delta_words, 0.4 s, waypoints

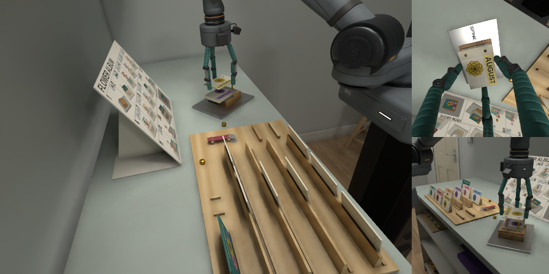R 14 364 858, 0 100 0, 97 0 -23, 87. Camera 461, -5 58 82, 100 9 0

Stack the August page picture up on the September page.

R left 2 down 22 cw 1 close 11
